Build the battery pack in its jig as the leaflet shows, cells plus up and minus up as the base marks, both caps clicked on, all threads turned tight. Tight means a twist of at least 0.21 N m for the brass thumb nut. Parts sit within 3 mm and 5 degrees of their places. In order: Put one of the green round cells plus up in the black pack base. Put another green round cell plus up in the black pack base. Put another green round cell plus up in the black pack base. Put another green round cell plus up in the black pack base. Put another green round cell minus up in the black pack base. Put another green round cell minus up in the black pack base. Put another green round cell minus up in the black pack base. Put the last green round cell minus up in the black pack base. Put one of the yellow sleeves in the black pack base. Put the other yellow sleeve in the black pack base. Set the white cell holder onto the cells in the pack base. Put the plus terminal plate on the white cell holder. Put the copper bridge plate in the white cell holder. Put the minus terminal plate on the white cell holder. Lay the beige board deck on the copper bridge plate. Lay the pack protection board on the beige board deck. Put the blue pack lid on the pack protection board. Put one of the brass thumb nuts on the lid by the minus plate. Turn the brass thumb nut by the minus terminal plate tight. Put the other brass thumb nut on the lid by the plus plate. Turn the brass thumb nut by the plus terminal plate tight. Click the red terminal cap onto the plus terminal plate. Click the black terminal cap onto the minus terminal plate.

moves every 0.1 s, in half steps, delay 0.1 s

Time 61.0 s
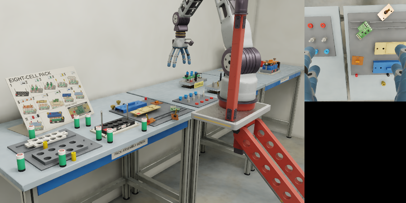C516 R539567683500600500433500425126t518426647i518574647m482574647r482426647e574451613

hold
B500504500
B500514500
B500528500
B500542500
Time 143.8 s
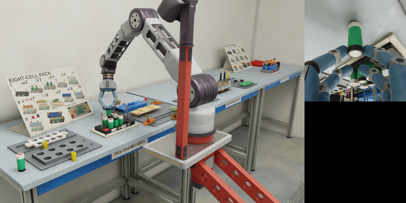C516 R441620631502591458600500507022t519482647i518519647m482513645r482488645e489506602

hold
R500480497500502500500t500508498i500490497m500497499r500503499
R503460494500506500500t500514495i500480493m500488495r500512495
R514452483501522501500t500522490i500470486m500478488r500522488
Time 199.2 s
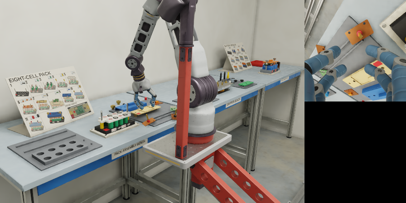C516 R493612621524594523403524501036t519471647i518523647m482522647r482478647e515474570

Rt500503499i500494498m500494498r500505498
Rt500501500i500499500m500499500r500501500
Rt500502500i500498500m500499500r500501500
R503514497506498500500t500504501
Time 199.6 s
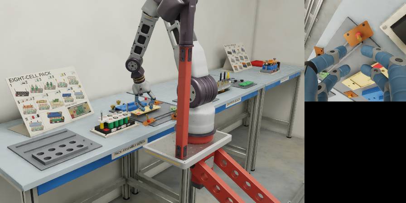C516 R493614621524594523403524501022t519479646i518517646m482516646r482484646e514475571

R506532492513496501500t500504500i500499500
R504544490513496501500t500507497i500488496m500488496r500512496
R501546493508498503500t500501500i500501500m500500501r500500501
R500536497i500502501m500501501r500499501
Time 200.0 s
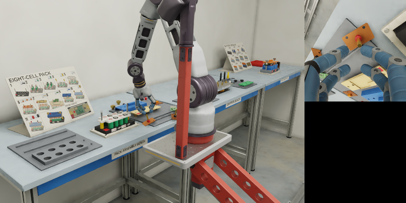C516 R494619620523593530403524500015t519484646i518515646m482515646r482485646e510477573

hold
R500502500
Rt500501500i500499500m500499500r500501500
Rt500504500i500495500m500495500r500505500
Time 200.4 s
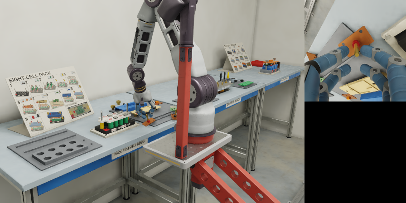C516 R494624620522593531403523500017t519483647i518516647m482516647r482484647e507479576

Rt500505500i500494500
Rt500505500i500494500m500494500r500505500
Rt500505500i500494500m500494500r500506500
Rt500505500i500494500m500494500r500505500
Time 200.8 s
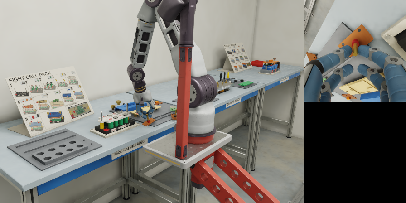C516 R493624620522593531403523500007t519489647i518511647m482510647r482489647e507479576

Rt500501500i500499499m500494500r500506500
Rt500503498i500493497m500496498r500503498
Rt500506496i500488494m500492495r500508495
Rt500509496i500486494m500489494r500511494
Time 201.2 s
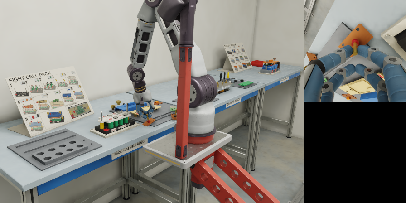C516 R493624620522593531403523500004t519490647i518510647m482506647r482493647e507479576

Rm500490495r500510495
hold
hold
R500480500
R500456500
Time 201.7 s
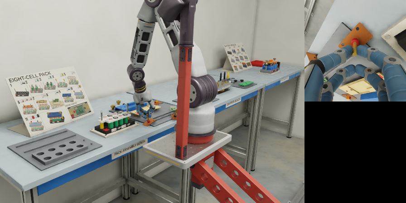C516 R494624620522593531403523500003t519490646i518509647m482505646r482494646e507479576

R499430499
R493420496500506503500
R479424487500518508500
R462442479497530514500
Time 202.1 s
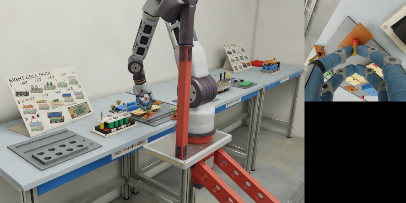C516 R493611619521593531402522502003t519490646i518509647m482505646r482494646e516473567

R443466469496542518500
R432484460494554523500
R425496456493560524500
R427500455493560524500
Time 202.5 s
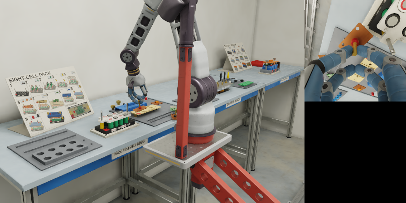C516 R482603613517596523405510530003t519490646i518509647m482505646r482494646e519471561

R425504456491562523500
R427504455490562521500
R427502457490562518500
R427502457489562517500
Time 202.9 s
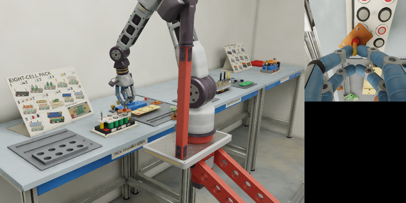C516 R466603603509599512426498567003t519490646i518509647m482505646r482494646e514472561

R432504460489558514500
R442504465489550511500
R460510477491534508500
R479516487494518506500
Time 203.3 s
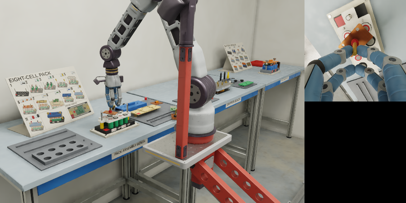C516 R452604595502600503459499591003t519490646i518509647m482505646r482494646e508474561

R492514494497508503500
hold
hold
hold
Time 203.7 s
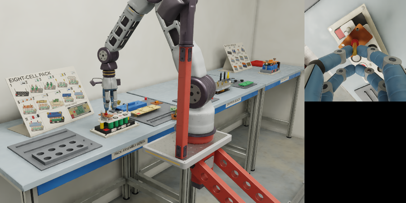C516 R449606593500600500467500595003t519490646i518509647m482505646r482494646e506475562

R500500500499504499500
R500500500499512499500
R500502500499518496500
R501502499499520496500
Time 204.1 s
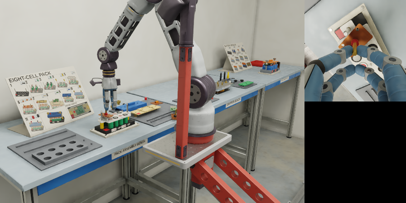C516 R449606593501600499471501596003t519490646i518509647m482505646r482494646e506475562

R500502500499522496500
R501502499499522496500
R500504500500520494500
R500506500500518494500
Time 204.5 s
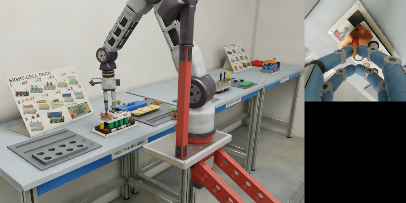C516 R449607593504600498486503599003t519490646i518509647m482505646r482494646e504476563

R500508500500514497500
R501510499
R501510499
R500512500
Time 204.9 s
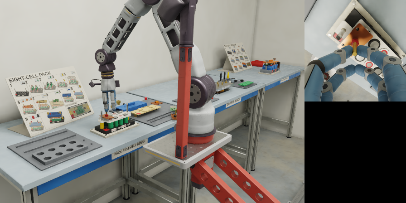C516 R449609593506600497496503600003t519490646i518509647m482505646r482494646e502477564

R500510500
hold
hold
hold
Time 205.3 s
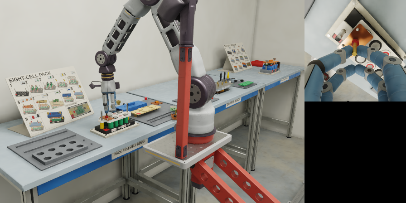C516 R449610593506600497496503600003t519490646i518509647m482505646r482494646e501478564

R500502500t500504498i500494498m500495498r500505498
R500504500t500499500i500499500m500499500r500501500
Ri500501500m500501500r500499500
R500502500
R500500500t500499500i500501500m500501500r500499500
Ri500501500m500501500r500499500
Rt500497500i500503500m500502500r500498500
Rt500498500
R500496500t500499500m500504500r500497500
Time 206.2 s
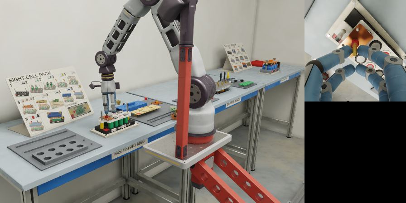C516 R449611593506600497496503600008t519487647i518512647m482508646r482491646e501478564

R500478500t500501500m500504500r500497500
R501456504i500500499
R507444516500504500500
R515444533499508499500r500499501
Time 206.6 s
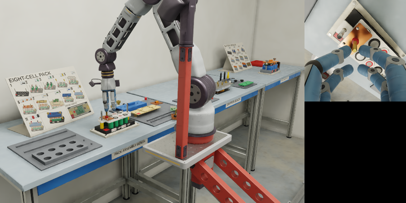C516 R450606593506600497496503600011t519487647i518514647m482512646r482488646e504476563

R530462558499514499500m500501500
R542486582500518497500t500498500i500501500m500502500r500497500
R552508598499522496500t500495500i500505500m500506500r500494500
R552520603499522496500t500491500i500508501m500509501r500491500
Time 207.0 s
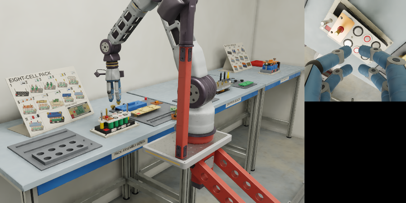C516 R455598604506600496505503600010t519487647i518513646m482513646r482487647e510474565

R555526606500522497500t500491500i500510500m500510500r500490500
R555526606500522497500i500507500m500507500r500493500
R556524605500524497500
R554524605501524496500
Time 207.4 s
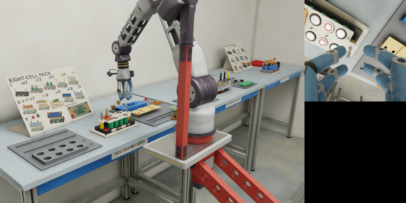C516 R467603626507600494521505598029t519477647i518522646m482522646r482477647e511478578

R554524605501524496500
R555526606501522496500
R556526605501522496500
R554524605501524496500
